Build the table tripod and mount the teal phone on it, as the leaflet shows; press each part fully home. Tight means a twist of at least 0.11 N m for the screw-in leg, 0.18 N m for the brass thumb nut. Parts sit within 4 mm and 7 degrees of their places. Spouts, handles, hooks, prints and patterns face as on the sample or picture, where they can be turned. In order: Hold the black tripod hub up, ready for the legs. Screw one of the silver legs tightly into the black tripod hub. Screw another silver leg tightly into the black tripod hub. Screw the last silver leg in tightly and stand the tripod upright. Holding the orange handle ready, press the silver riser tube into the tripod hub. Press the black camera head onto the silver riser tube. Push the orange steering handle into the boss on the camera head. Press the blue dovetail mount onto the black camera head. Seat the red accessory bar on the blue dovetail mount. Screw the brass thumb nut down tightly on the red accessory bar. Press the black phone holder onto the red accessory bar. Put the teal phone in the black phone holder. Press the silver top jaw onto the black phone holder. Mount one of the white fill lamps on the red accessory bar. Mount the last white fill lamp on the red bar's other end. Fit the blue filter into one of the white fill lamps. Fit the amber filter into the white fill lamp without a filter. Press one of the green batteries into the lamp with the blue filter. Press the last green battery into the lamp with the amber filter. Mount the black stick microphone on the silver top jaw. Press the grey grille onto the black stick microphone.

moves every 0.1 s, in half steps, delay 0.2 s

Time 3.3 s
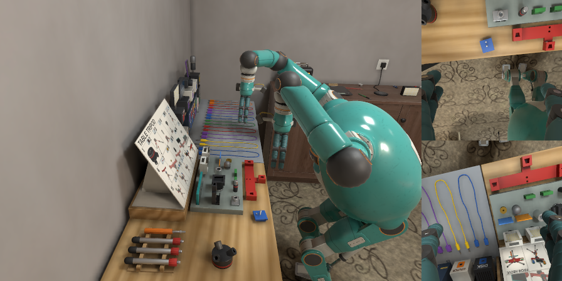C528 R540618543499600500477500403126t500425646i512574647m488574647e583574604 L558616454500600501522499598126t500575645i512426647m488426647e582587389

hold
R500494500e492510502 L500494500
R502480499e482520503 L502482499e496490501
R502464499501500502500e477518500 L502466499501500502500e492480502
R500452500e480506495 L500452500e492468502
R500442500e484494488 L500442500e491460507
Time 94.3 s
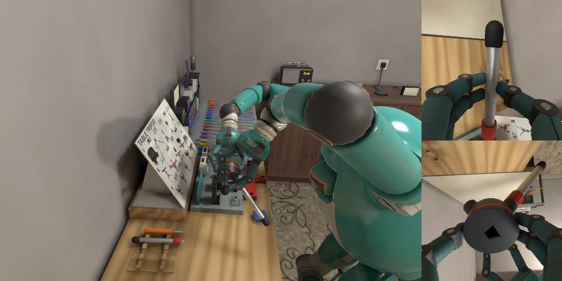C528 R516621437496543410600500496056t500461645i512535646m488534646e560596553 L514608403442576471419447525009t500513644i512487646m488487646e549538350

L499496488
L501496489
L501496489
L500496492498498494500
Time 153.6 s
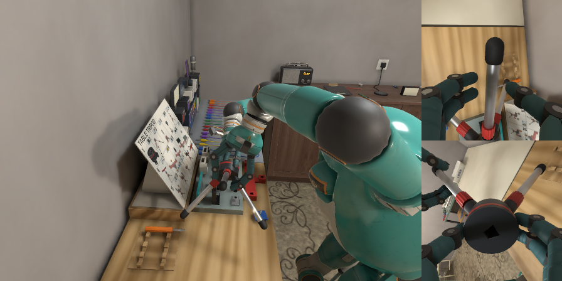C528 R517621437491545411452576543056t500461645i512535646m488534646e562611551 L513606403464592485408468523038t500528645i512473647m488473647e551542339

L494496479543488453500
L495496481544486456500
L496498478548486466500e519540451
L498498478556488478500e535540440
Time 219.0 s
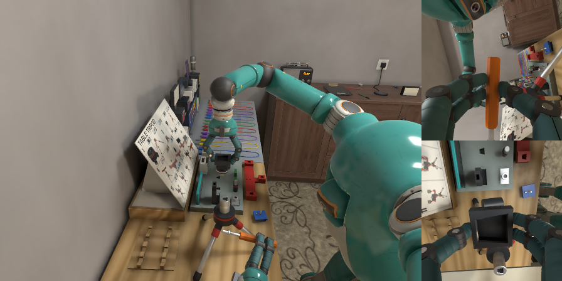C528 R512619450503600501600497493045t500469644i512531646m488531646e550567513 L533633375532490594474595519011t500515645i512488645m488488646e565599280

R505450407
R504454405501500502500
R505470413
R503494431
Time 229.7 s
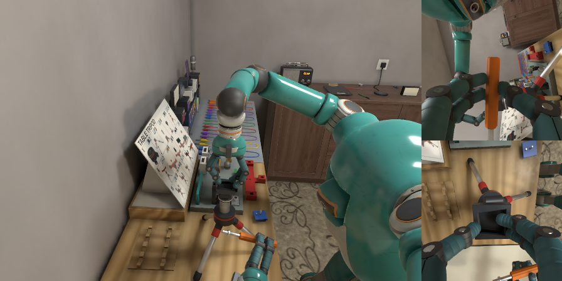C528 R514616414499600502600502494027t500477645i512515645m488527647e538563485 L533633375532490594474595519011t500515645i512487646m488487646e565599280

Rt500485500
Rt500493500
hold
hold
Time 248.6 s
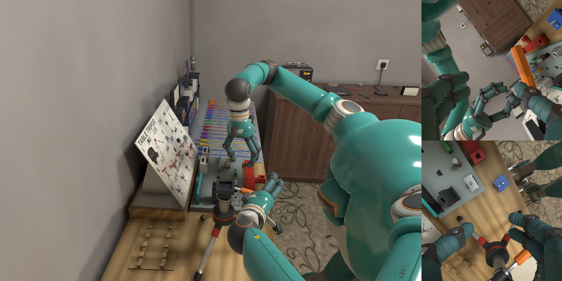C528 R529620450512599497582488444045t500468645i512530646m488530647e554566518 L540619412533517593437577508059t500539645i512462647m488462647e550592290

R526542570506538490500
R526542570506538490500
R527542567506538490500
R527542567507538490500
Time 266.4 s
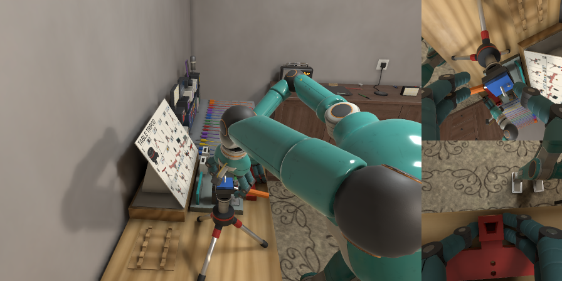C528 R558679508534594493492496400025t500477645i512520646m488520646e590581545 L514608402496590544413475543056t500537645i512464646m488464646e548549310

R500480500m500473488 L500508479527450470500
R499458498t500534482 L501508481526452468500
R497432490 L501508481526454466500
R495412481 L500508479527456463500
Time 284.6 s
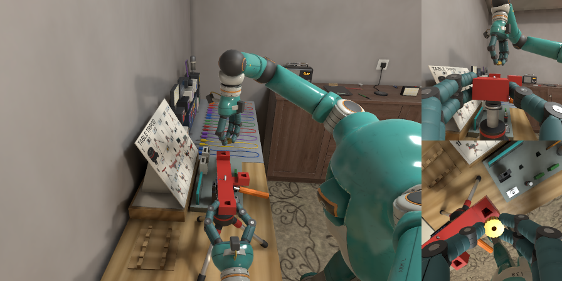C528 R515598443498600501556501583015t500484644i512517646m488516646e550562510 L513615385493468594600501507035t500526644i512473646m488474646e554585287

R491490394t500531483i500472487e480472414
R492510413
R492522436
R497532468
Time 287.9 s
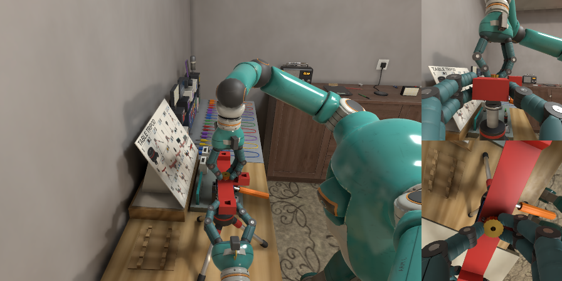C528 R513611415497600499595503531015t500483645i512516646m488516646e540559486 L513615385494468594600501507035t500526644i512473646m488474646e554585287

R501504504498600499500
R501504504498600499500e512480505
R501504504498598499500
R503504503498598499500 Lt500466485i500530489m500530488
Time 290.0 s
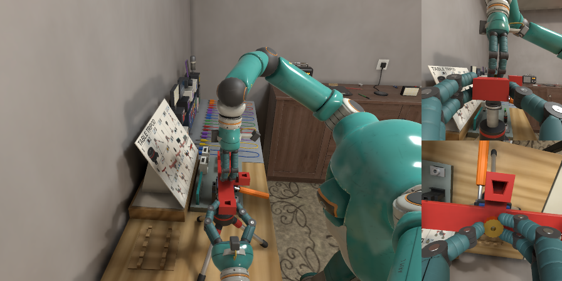C528 R513610416497600499516499401016t500483645i512516646m488516646e545549486 L513615385494468594600501507035t500526645i512473646m488474646e554585287

Rt500497499i500503499m500503499
Rt500497499i500503499m500502499
R501498502
Ri500501500m500501499
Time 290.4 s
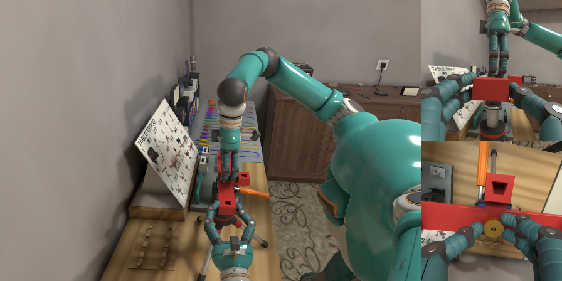C528 R513610416497600499516499401022t500480645i512519646m488520646e545549486 L513615385494468594600501507035t500526645i512473646m488474646e554585287

hold
R500496500500492500500e501496498
R499492498500482500500e503494497
R499490498501464502500m500499500
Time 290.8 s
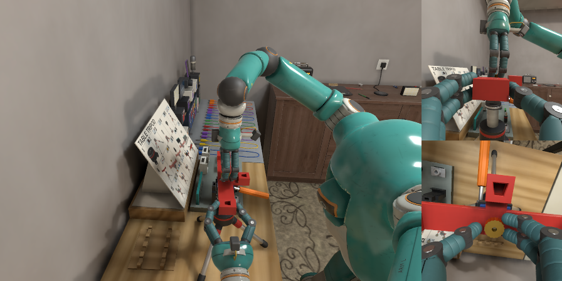C528 R514610416497600499516499401026t500478644i512521646m488521646e545549486 L513615385494468594600501507035t500526645i512473646m488474646e554585287

R499490498502446501500m500500501
R499494498502422501500t500499501i500501501m500501501
R499498498502404501500
R500502500502398501500t500498501
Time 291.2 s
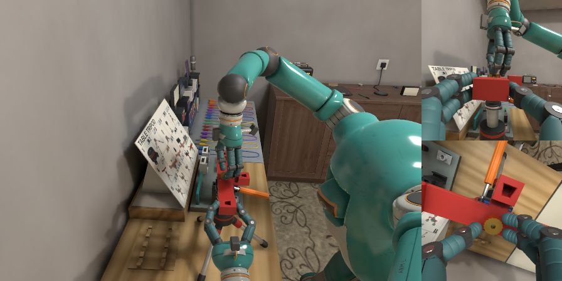C528 R513608416497600499547501412026t500478644i512521646m488521646e545549486 L513615385494468594600501507035t500526645i512473646m488474646e554585287

R499500498502398501500
R499500498505396503500
R499500498505396503500
R500500500502396501500e494512500
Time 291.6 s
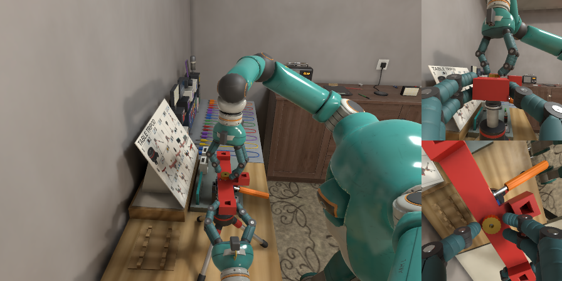C528 R513608415497600498594503467028t500477645i512522647m488522646e542554487 L513615385494468594600501507035t500526645i512473646m488474646e554585287

R500502500502396501500
R500500500502396501500
R501502498504396501500
R499500498502394501500
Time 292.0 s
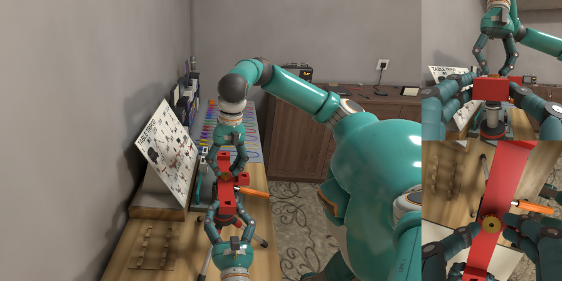C528 R513608415496600499591504542028t500476645i512522647m488522646e541557487 L513615385494468594600501507035t500526645i512473646m488474646e554585287

R500500500503396503500
R502500499503396503500
R502500499502396501500
R502500499504396501500e496512499
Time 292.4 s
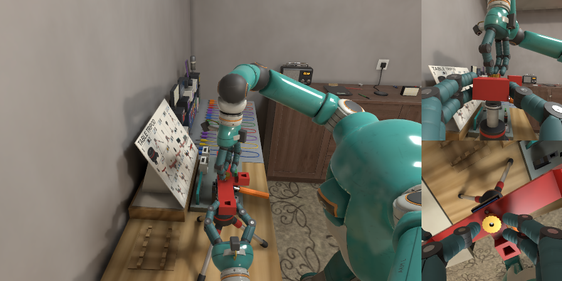C528 R514608415496600498536503593028t500476645i512522647m488522646e539562487 L513615385494468594600501507035t500526645i512473646m488474646e554585287

R500500500504396501500
R500500500502394501500
R501500502502396501500
R502500501502396501500
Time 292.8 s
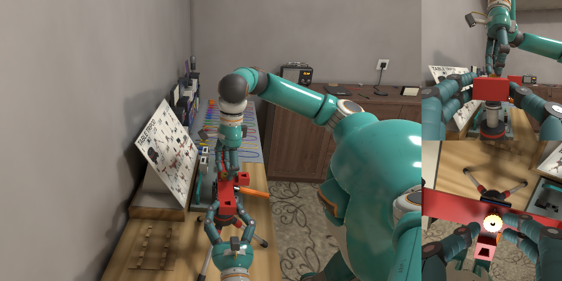C528 R514608415497600499461500592028t500476645i512522647m488522646e538565486 L513615385494468594600501507035t500526645i512473646m488474646e554585287

R502500499503396503500
R500506500503396503500e501500502
R501508502502398501500e505486505
R502508501502414501500
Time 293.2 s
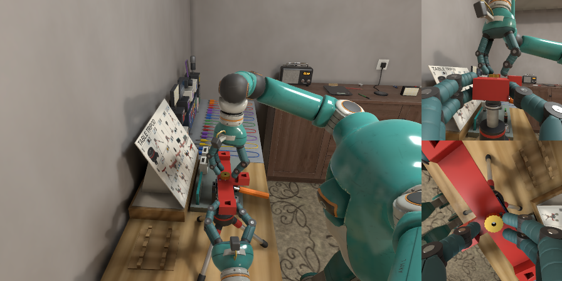C528 R514608415496600498408497539028t500476645i512522647m488522646e536569486 L513615385494468594600501507035t500526645i512473646m488474646e554585287

R502510501502432501500t500504500i500496500m500496500 Lt500467486i500530488m500530487
R501508502502454499500t500505500i500495500
R500502500502474499500t500504500i500495500m500496500
Rt500505500i500500499m500501500
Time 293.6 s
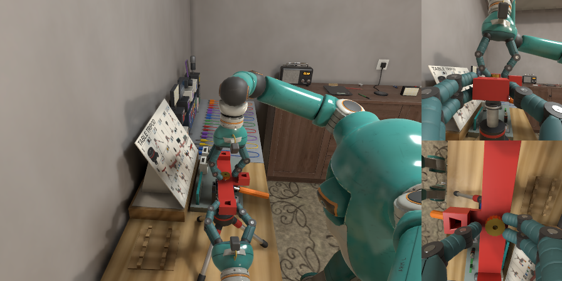C528 R514610416497600498402496482025t500479645i512521647m488521646e537569487 L513616385494468594600501507035t500526645i512474646m488474646e554585287

Rt500505500i500501499
hold
Rt500511495i500487496m500489496
R500500500t500522488i500476492m500477492
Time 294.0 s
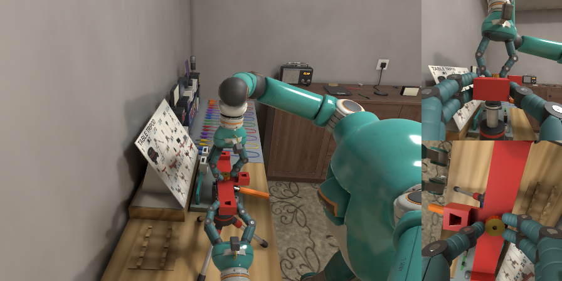C528 R514610416497600499403497475021t500484646i512522647m488521647e537569487 L513615385494468594600501507035t500527645i512474646m488475646e554585287

Rt500531480i500468486m500470486
R500500500500502500500i500471487m500472488
R502500499500508500500t500531481i500471487
R502498499498518501500
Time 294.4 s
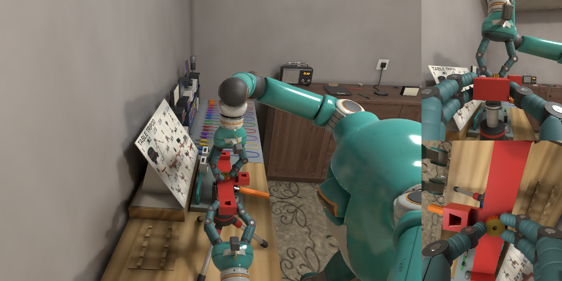C528 R514610415497600499403497475015t500486644i512519646m488518646e537569487 L513615385494468594600501507035t500527645i512474646m488475646e554585287

R502498499498534499500m500472487
R501498498498554499500
R499498498499576498500
R499498496498594499500
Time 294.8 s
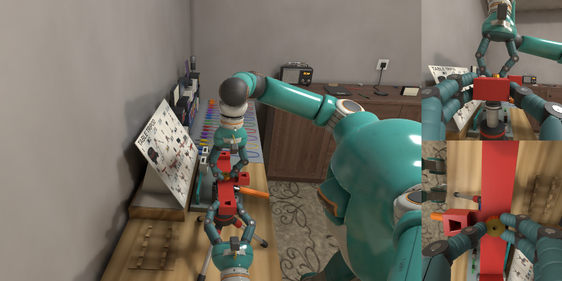C528 R514610415497600498400497494015t500486644i512519646m488518646e537569487 L513615385494468594600501507035t500527645i512474646m488475646e554585287

R499498496498602499500e506480500
R499498496498604499500
R499498496498602499500
R498498499496602499500
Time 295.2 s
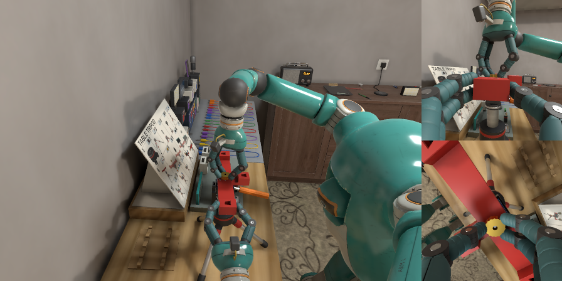C528 R514610415496600499414498550015t500486644i512519646m488518646e537566486 L513615385494468594600501507035t500527645i512474646m488475646e554585287

R498498499496602499500
R498498499498604499500e506480498
R496498499497604497500
R496498501498602499500
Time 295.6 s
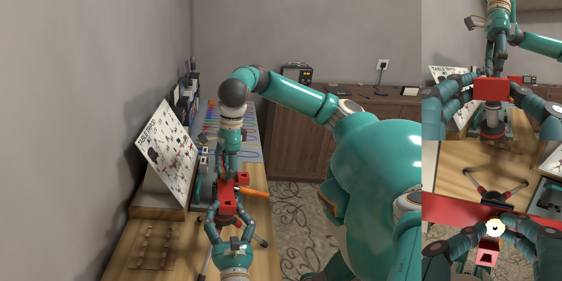C528 R513610414496600499481500598015t500486644i512519646m488518646e538563486 L513615385494468594600501507035t500527645i512474646m488475646e554585287

R497498503496602499500
R499498502496604499500e509480502
R499498502498604499500
R499498502498602499500
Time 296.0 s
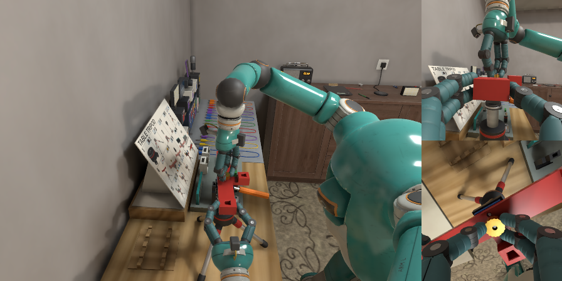C528 R513610414497600499553503584015t500485644i512518646m488518646e540560486 L513615385494468594600501507035t500527645i512474646m488475646e554585287

R499498502498602499500
R499498504498602499500e512474499
R499498504498604499500
R501498504496604501500
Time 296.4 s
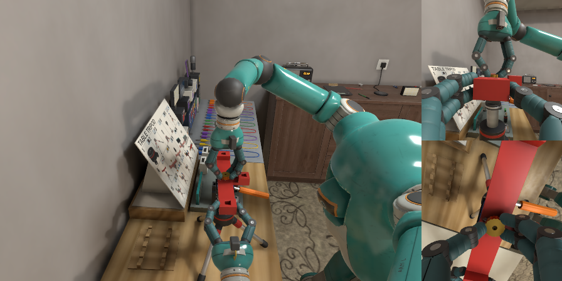C528 R512610415498600499597503525015t500485644i512518646m488518646e541556485 L513615385494468594600501507035t500527645i512474646m488475646e554585287

R502498506496604501500
R504498505498602499500
R503498503498602499500
R503498503498600499500
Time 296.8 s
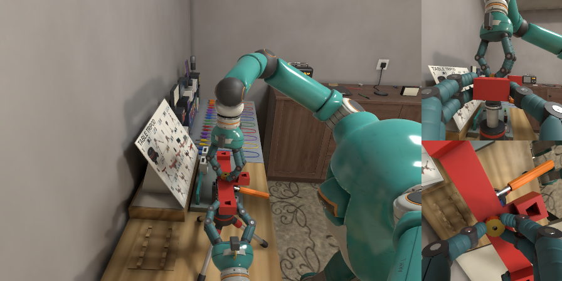C528 R512610416497600498587502451015t500485644i512518646m488518646e544551486 L513615385494468594600501507035t500527645i512474646m488475646e554585287

R503498503498586499500e513476496
R503498503499568498500t500524487i500478491m500479491
R502498501500546500500t500509497i500492498m500492498
R502498501500528500500t500499500i500501500m500501500
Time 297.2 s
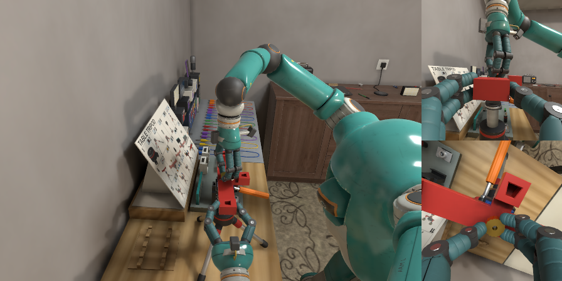C528 R513610416497600498538499407015t500485644i512518646m488518646e546547485 L513615385494468594600501507035t500527645i512474646m488475646e554585287

R502498501500514500500t500498500i500502500m500502500
Rt500497500i500503500m500503500
R499496498500494500500
R499492496500482500500i500502500
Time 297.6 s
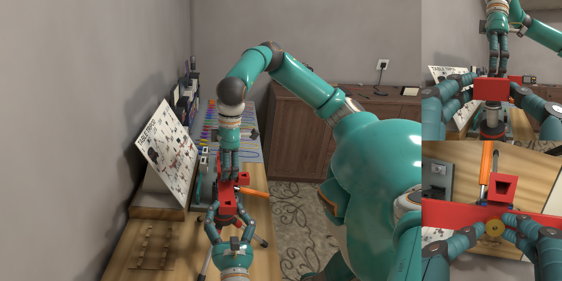C528 R513610416497600498520499402021t500483645i512521647m488521646e547545485 L513615385494468594600501507035t500527645i512474646m488475646e554585287

R501490496502464499500i500500499m500501499
R501492498502444501500t500497500m500499500
R499496498502420501500m500499500
R498498499502404501500t500496500i500500501m500500501
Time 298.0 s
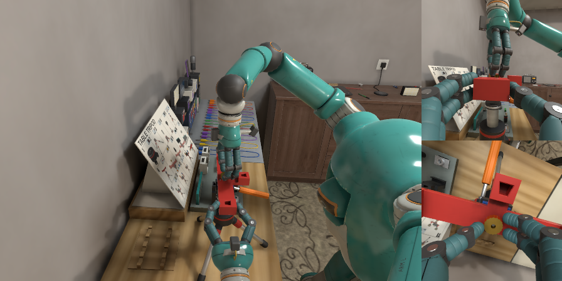C528 R513608416497600499538500407024t500481645i512522646m488522646e547545485 L513615385494468594600501507035t500527645i512474646m488475646e554585287

R499500498502394501500m500501500
R499500498502392501500m500501500
R500500500502394501500e492516502
R500500500502394501500
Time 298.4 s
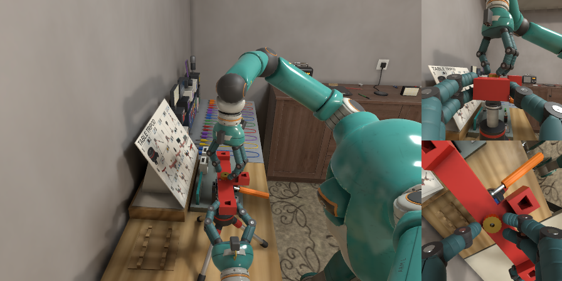C528 R513608415497600499589502455028t500477645i512522647m488522647e544550485 L513615385494468594600501507035t500527645i512474646m488475646e554585287

R501500498502392501500
R499500498503392503500
R500500500503394503500
R500500500502394501500
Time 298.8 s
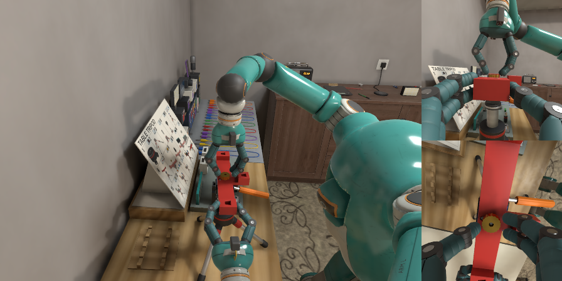C528 R513608415497600499595503531028t500477645i512522647m488522646e542554486 L513615385494468594600501507035t500527645i512474646m488475646e554585287

R501500498502392501500e492518500
R499500498502392501500
R502500499502392501500
R501500502502394501500
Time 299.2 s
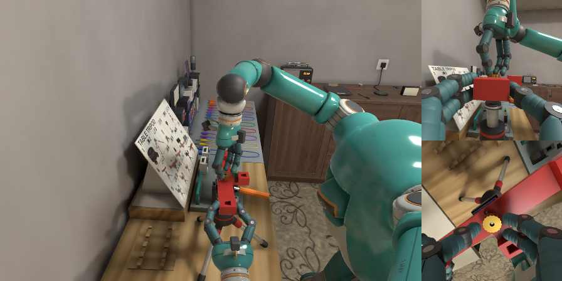C528 R513608415497600499545503589028t500477645i512522647m488522646e540558486 L513615385494468594600501507035t500527645i512474646m488475646e554585287

R500500500503394503500e494512502
R502500499503392503500
R502502499502392501500
R501502502504394501500
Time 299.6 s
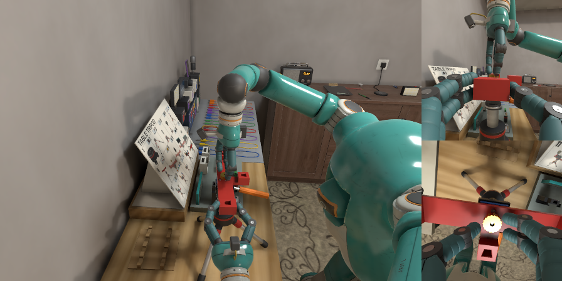C528 R513608415497600499478501598028t500477645i512522647m488522646e539562486 L513615385494468594600501507035t500527645i512474646m488475646e554585287

R501500502502394501500
R500500500502392501500e497514503
R502504499502392501500
R502508501503396503500
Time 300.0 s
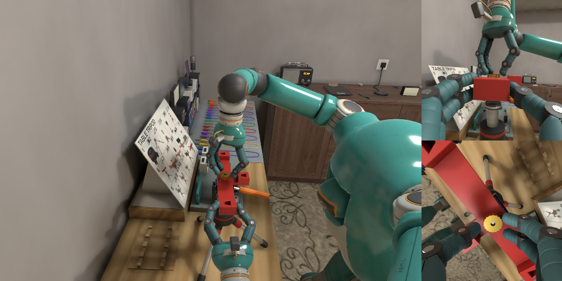C528 R514608415497600498410498544028t500477645i512522647m488522646e537566486 L513615385494468594600501507035t500527645i512474646m488475646e554585287

R501512502502412501500
R501510502502432501500t500503500i500495499m500496500
R500504500502456501500t500504500i500494499m500495500
R500502500502474499500
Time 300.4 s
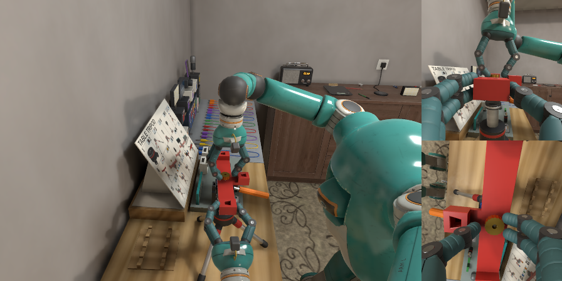C528 R514610415497600498403496476028t500477645i512522647m488522646e536570487 L513615385494468594600501507035t500527645i512474646m488475646e554585287

R500504500t500504501i500501500m500499500
R502504501t500504501i500501500m500501500
R502504501t500499500i500499500m500499500
Rt500511495i500487496m500488496
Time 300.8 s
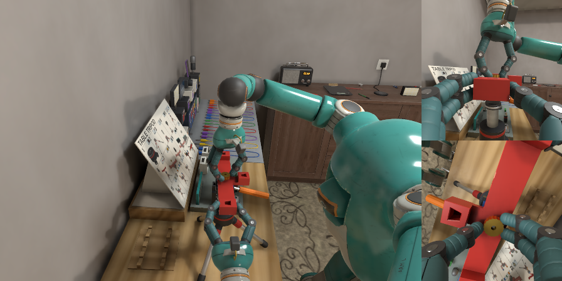C528 R514610416497600499408497460021t500481646i512520647m488519647e536571486 L513615385494468594600501507035t500527645i512474646m488475646e554585287

Rt500524487i500477491m500477491
Rt500533480i500471487m500471487
R500500500500502500500t500531481m500473488
R500500500500508500500t500531482
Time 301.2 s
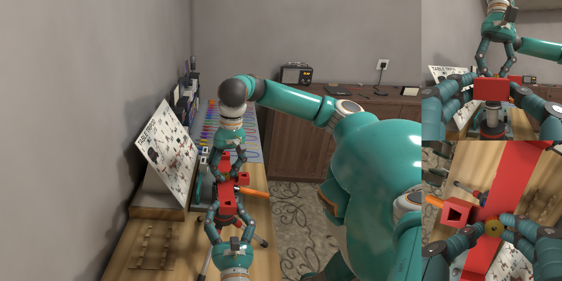C528 R514611416497600499408497461016t500484644i512518646m488517646e536571487 L513615385494468594600501507035t500527645i512474646m488475646e554585287

R500500500500518500500t500529484i500475489m500475489
R502500499498536501500t500523488i500480491m500479491
R502500499498554499500t500525487i500479491m500478490e505484505
R502500499498578499500t500528485i500476490m500475489
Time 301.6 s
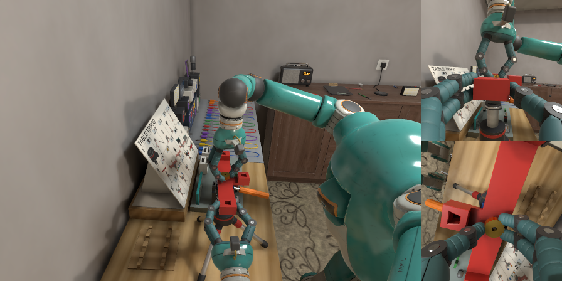C528 R514611415497600499405496470015t500484644i512517646m488517646e536571487 L513615385494468594600501507035t500527645i512474646m488475646e554585287

R501500498497596497500t500531482i500474488m500472487
R499500498497606497500
R499500498497608497500
R499500498498606499500
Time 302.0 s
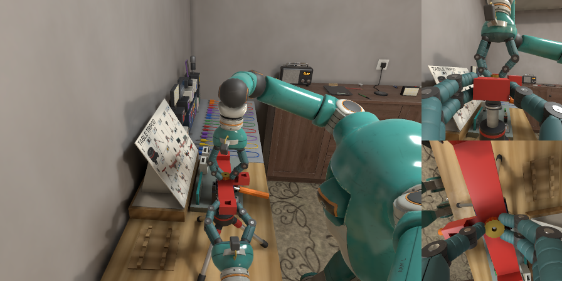C528 R514611415497600498404497529015t500484644i512517646m488517646e537568487 L513615385494468594600501507035t500527645i512474646m488475646e554585287

R499500498498608499500
R498498499497608497500
R498500501495608497500e506480500
R498500501496606499500
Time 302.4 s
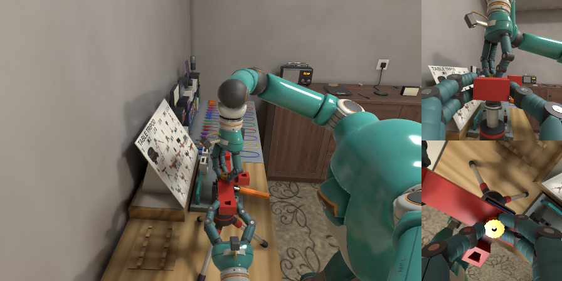C528 R514611415497600499453499588015t500484644i512517646m488517646e538566486 L513615385494468594600501507035t500527645i512474646m488475646e554585287

R498498501498606499500
R498498501498606499500t500528485i500477490m500475489
R498500501498606499500t500531482i500474488m500473487
R499500502496606499500t500526486i500478490m500477489e509480504
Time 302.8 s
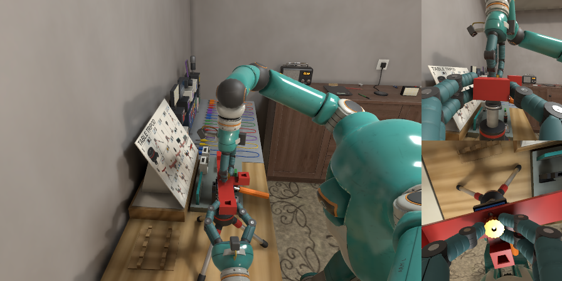C528 R513611415497600499529502596015t500484644i512517646m488517646e539562486 L513615385494468594600501507035t500527645i512474646m488475646e554585287

R499498502496608499500t500522490i500482493m500480492
R499500502498606499500
R499500502498606499500m500481492
R499500502498606499500e510478499
